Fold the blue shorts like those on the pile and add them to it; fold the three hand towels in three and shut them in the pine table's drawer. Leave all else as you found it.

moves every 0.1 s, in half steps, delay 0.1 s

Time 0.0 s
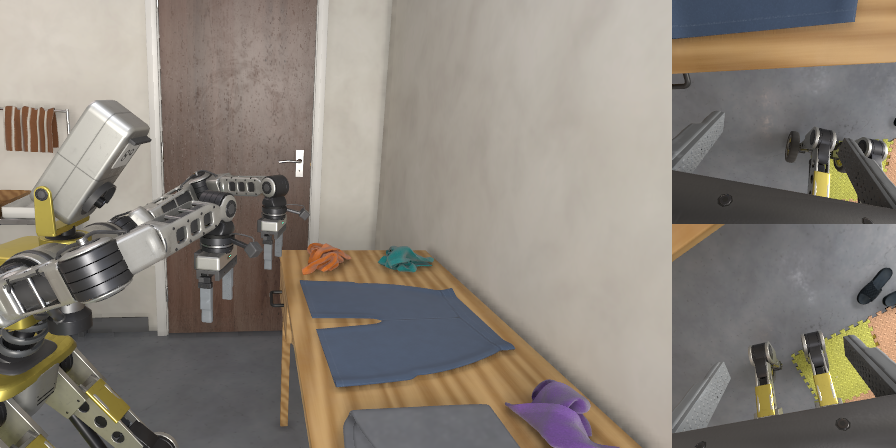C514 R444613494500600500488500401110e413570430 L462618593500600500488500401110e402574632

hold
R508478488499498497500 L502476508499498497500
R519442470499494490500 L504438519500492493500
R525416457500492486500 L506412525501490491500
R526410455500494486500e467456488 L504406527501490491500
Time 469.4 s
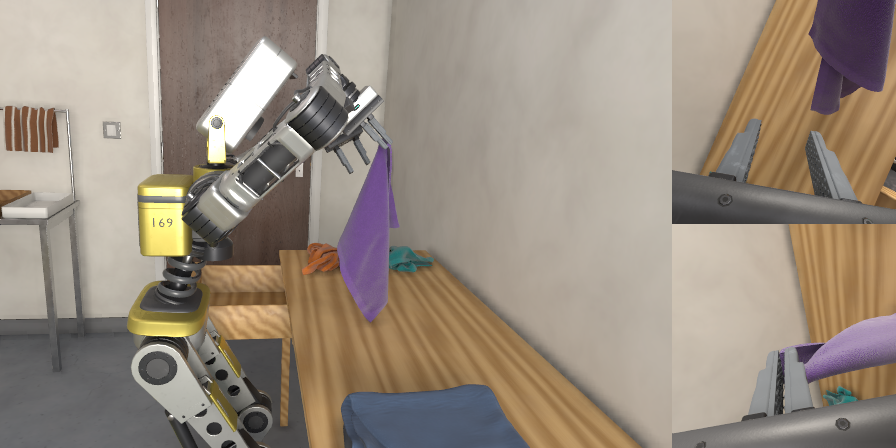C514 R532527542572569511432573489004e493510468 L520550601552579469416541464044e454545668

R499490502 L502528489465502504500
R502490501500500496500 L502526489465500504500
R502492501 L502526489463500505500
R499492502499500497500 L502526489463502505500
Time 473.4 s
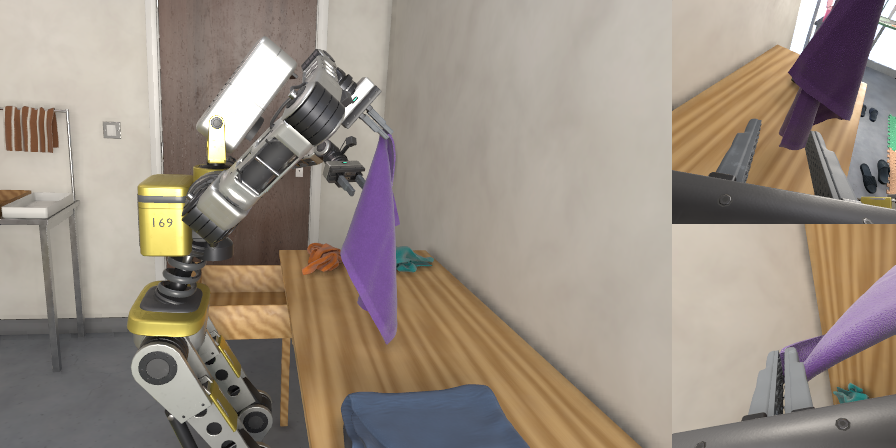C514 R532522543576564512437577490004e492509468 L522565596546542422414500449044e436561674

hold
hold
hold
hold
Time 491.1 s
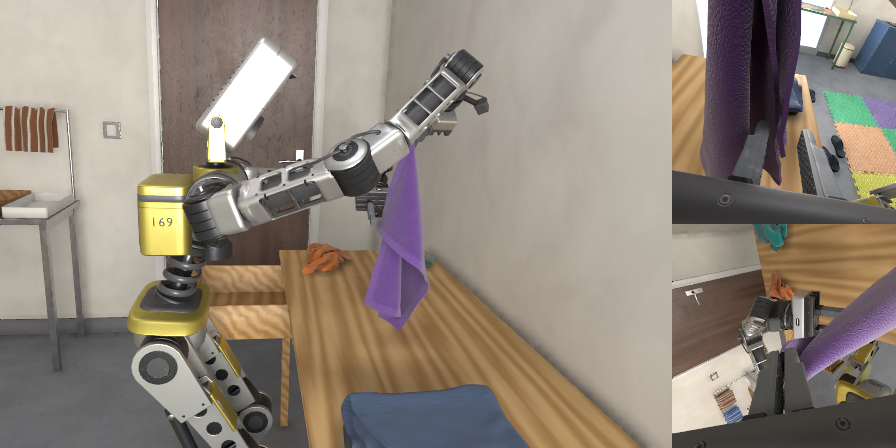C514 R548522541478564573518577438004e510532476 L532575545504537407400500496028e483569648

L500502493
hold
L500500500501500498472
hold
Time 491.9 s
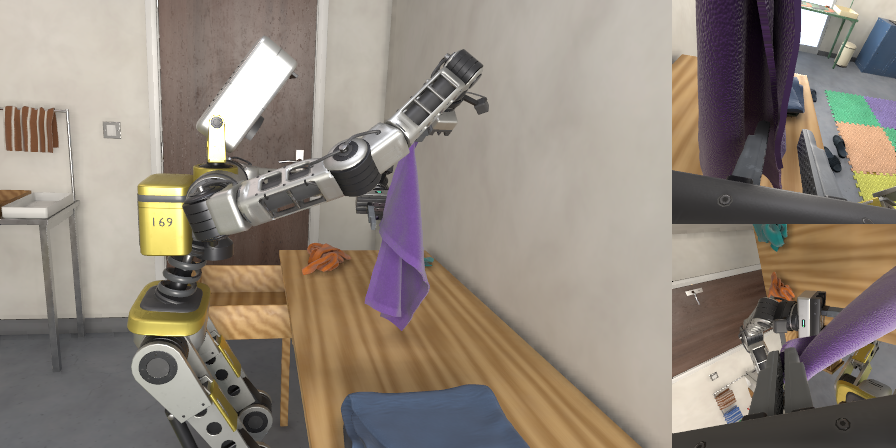C514 R548522541478564573518577438004e510532476 L532576543504538408400501496005e484569648

hold
hold
hold
hold
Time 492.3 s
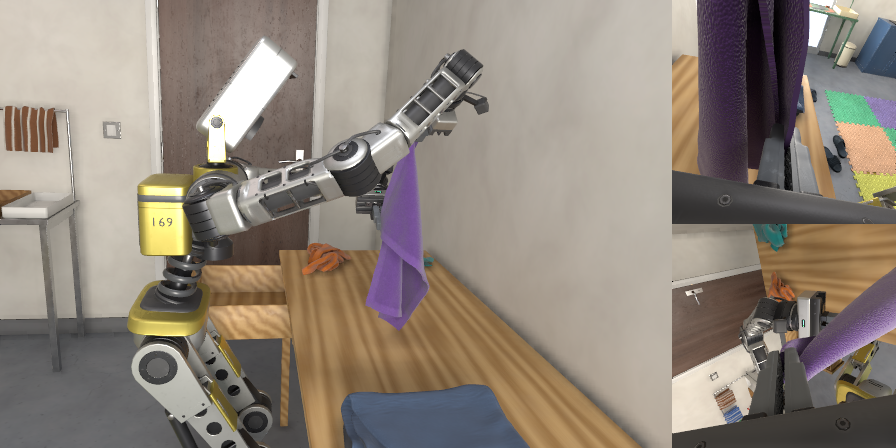C514 R548522541478564573518577438004e510532476 L532576543504538408400501496003e484569648

hold
hold
hold
hold
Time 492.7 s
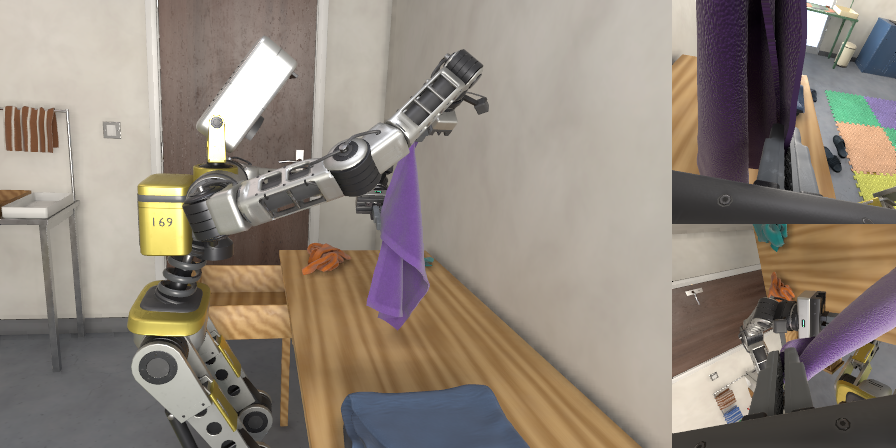C514 R548522541478564573518577438004e510532476 L532576543504538408400501496003e484569648

hold
hold
hold
hold
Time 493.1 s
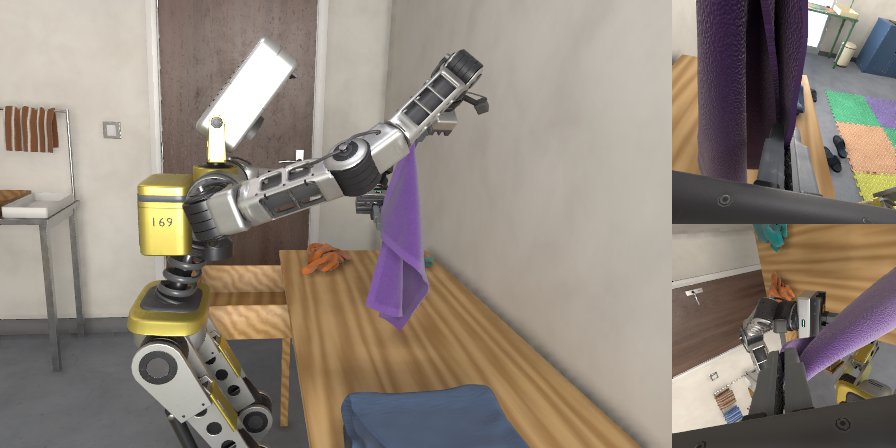C514 R548522541478564573518577438004e510532476 L532576543504538408400501496003e484569648

hold
hold
R498500499501502498500 L500498504
R492500497498512499500 L496494517506496499500
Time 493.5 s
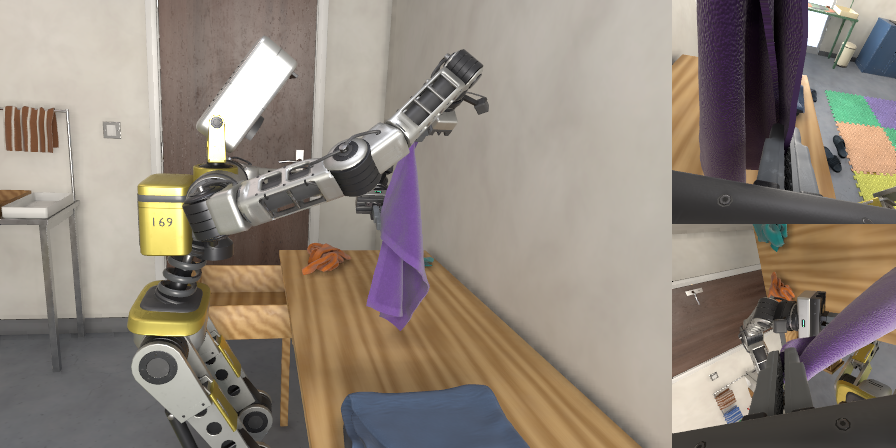C514 R548522541478564574518577438004e510532475 L532576544504538408400501496003e483569648

R486500496498524499500 L492490531512494496500
R479500496498530499500 L489488536516494494500e481458526
R477500495500530500500e482508443 L491488537518494495500
R479500496500530500500 L490486539517494496500
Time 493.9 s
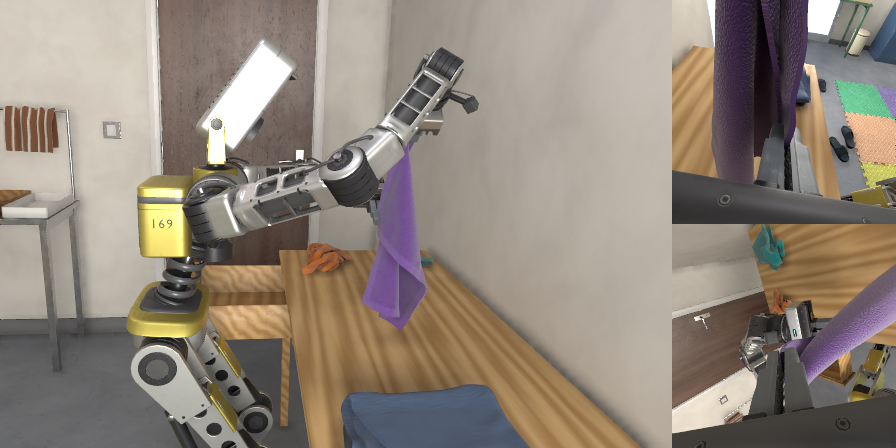C514 R544522540494565576505576435004e507535464 L530574551510547412401505491003e479561653

R478498493500530500500 L490486539515494495500
R481502493497530501500 L490490539516494494500
R481500493497530501500 L491488537516494494500
R480500494498530499500 L491486537516494494500
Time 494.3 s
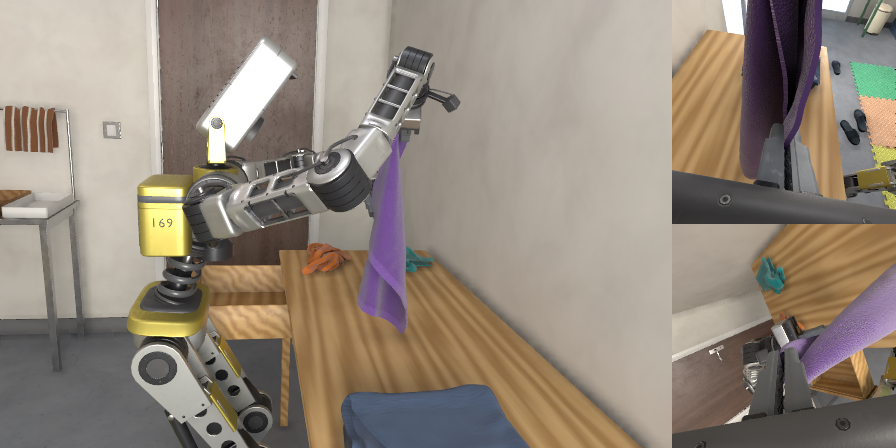C514 R539522538513566574489575435004e503535455 L528571560517558420401511487003e474555658

R478500493500530500500 L490486539516494494500
R480504494499530502500 L487482535518492495500
R482506495498528503500 L485478531519492493500
R483508496496528502500 L485476528519494493500
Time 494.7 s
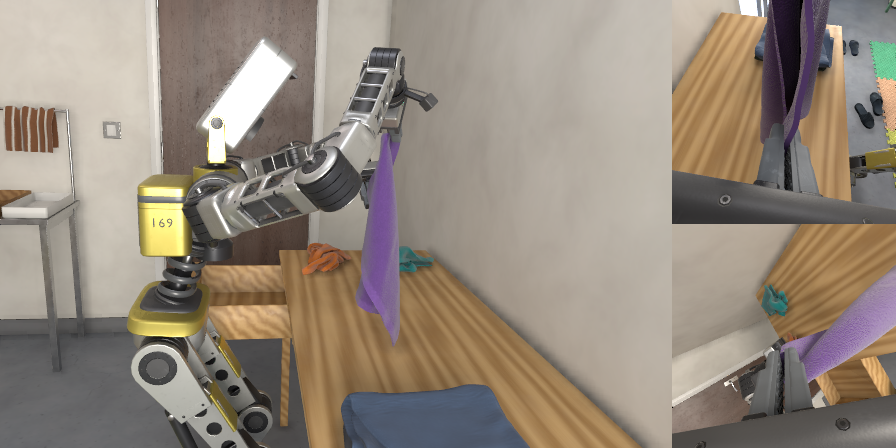C514 R535523537527567569476574437004e499533449 L525567567523566428403516484003e469550661

R483508496496528502500 L485476531519494493500
R481508497498528503500 L485476531519492493500
R482508495498530503500 L483476530519492493500
R482506495498530503500 L485474531519492493500
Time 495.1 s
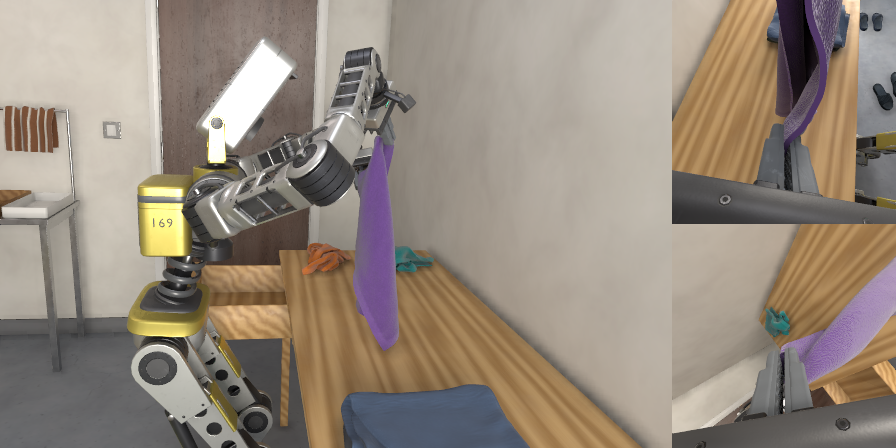C514 R532525537540569561462572443004e496530447 L522562573530574439405523482003e465544662

R482508495498528503500e483476496 L483474530519494493500
R481508497497528501500 L483474530519494493500
R482508495497530501500 L485474531519492493500
R480508494498528503500 L484476533519492493500
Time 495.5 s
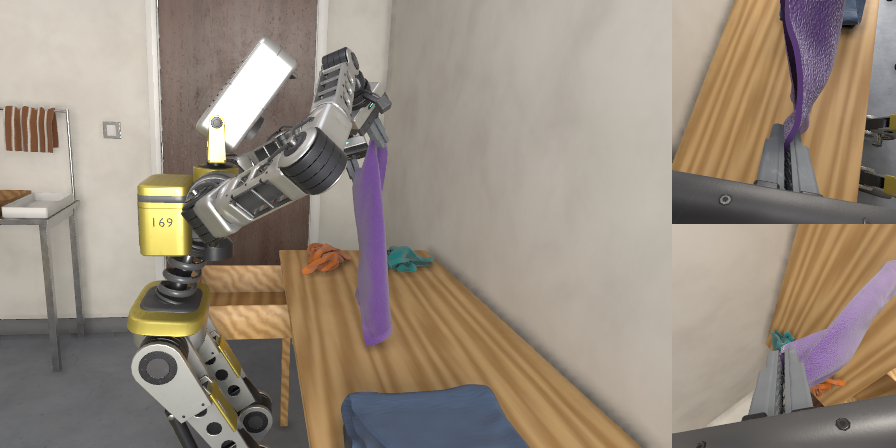C514 R528526536551570549450571451004e493525447 L518556580536580452407531481003e462539663

R480508494498528503500 L483476530519494493500
R479512496498528503500 L482474524520492491500
R478516498497528505500 L480474520523490491500
R478516498498528506500 L478474517524490492500
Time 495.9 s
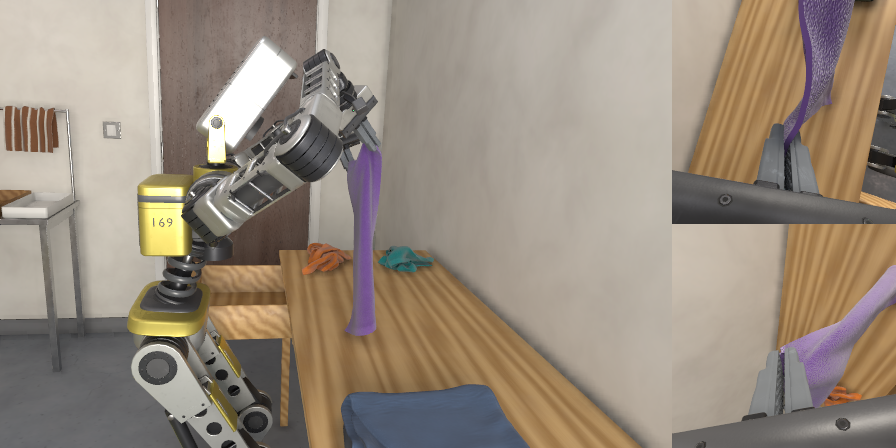C514 R523529535558573536438569461004e491521450 L514551586544583466410539480003e459534662

R478516498498528506500 L478474517524492492500
R479518496498528506500 L478474517524492492500e490462486
R476518497498528506500 L478474517525490490500
R476516497498528506500 L476474515525490490500
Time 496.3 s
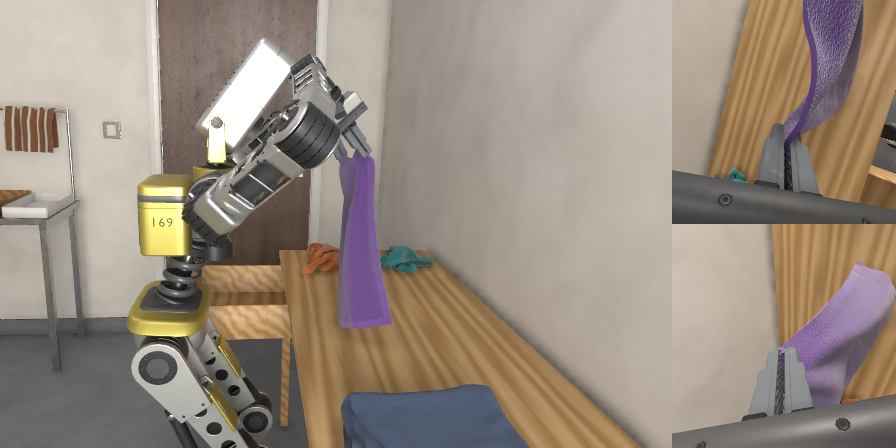C514 R518533534561576523429566475004e490516454 L509545589551585485414548482003e457526659

R476518497497526505500 L476476515523492491500
R470520495498520506500 L470482514520492491500
R463522495497514508500 L463488510518494495500
R458522495499510509500e488486507 L458492506518494495500
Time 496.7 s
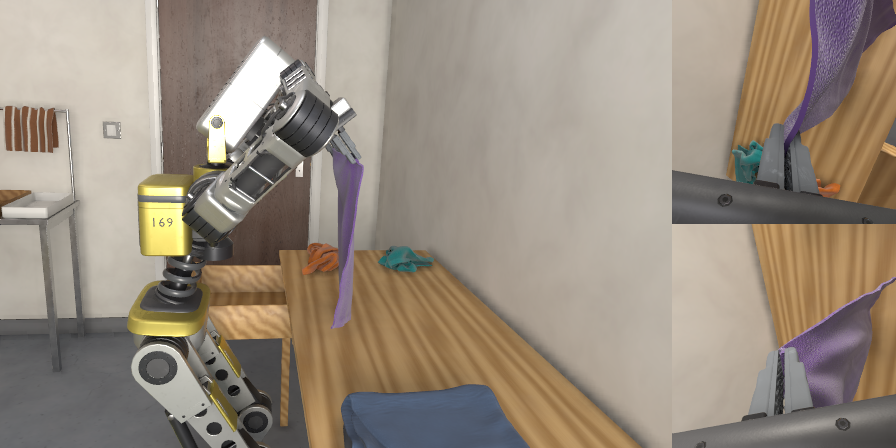C514 R512537533561579512423562485004e489512457 L503541592556583501418555486003e455521657

R463522495500508507500 L461492509515494495500
R478514498500506504500 L475496506509496496500
R493504500 L493498500
hold
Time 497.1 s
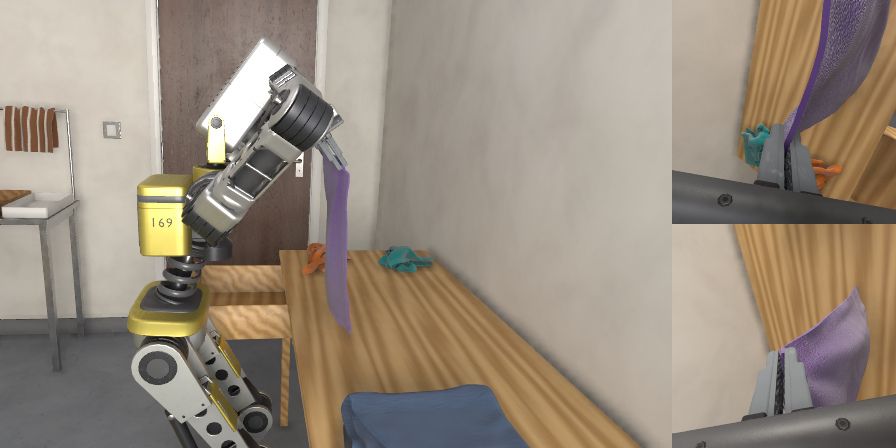C514 R506540532559581509420559488004e487510458 L497540593558581509420558487003e454518655

hold
hold
R500500500
hold
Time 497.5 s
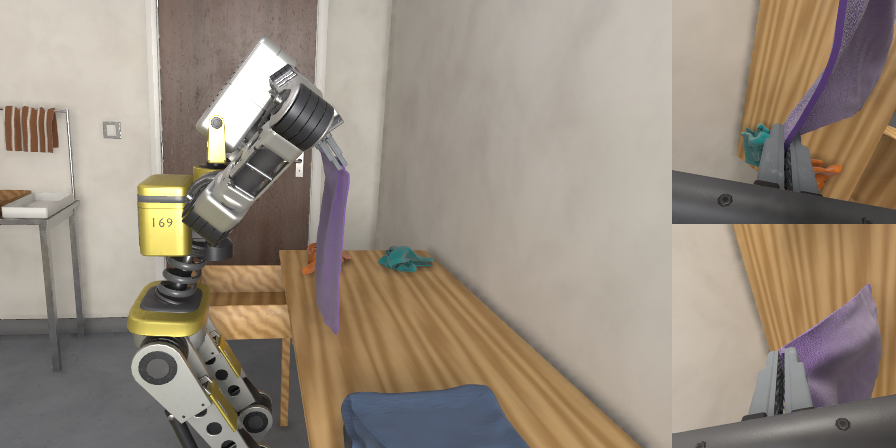C514 R506540532558581509420559488004e487510458 L497540593558581509420558487003e454518655

hold
hold
hold
hold
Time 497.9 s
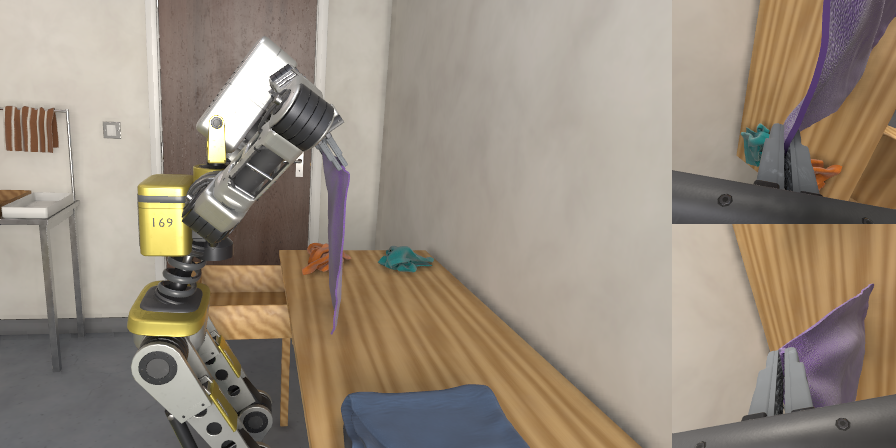C514 R507540532558581509420559488004e487510458 L497540593558581509420558487003e454518655

hold
hold
hold
hold
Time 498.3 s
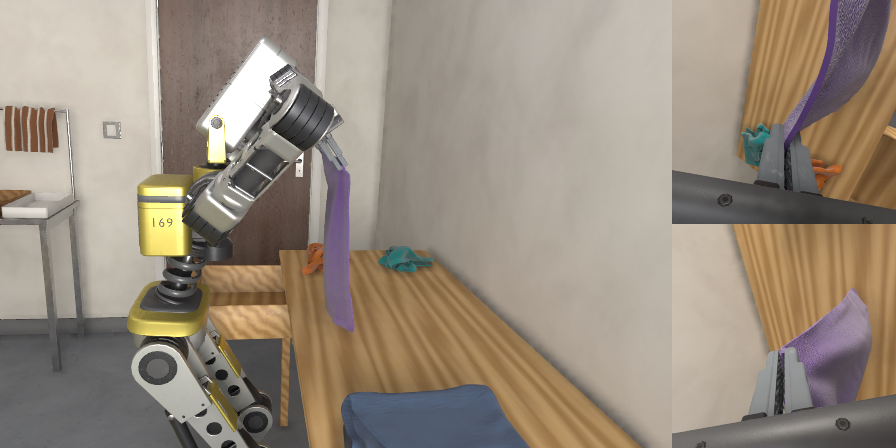C514 R507540532558581509420559488004e487510458 L497540593558581509420558487003e454518655

hold
hold
hold
hold
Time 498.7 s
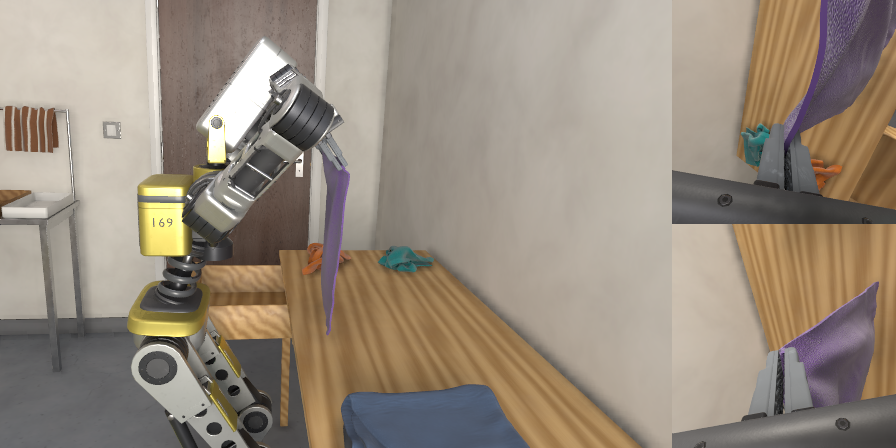C514 R507540532558581509420559488004e487510458 L497540593558581509420558487003e454518655

hold
hold
hold
hold
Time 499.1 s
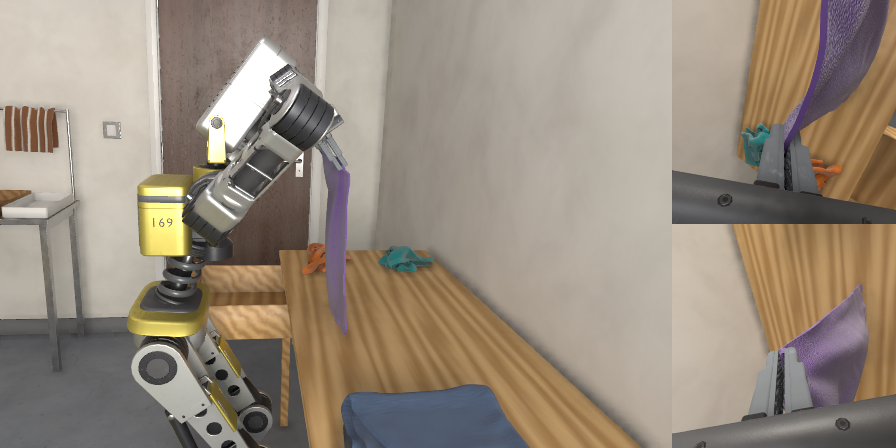C514 R507540532558581509420559488004e487510458 L497540593558581509420558487003e454518655

hold
hold
hold
hold
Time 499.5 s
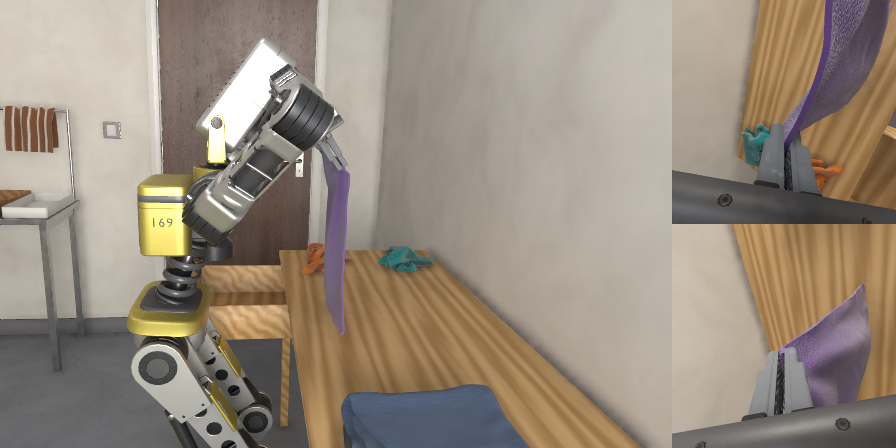C514 R507540532558581509420559488004e487510458 L497540593558581509420558487003e454518655

hold
hold
hold
hold
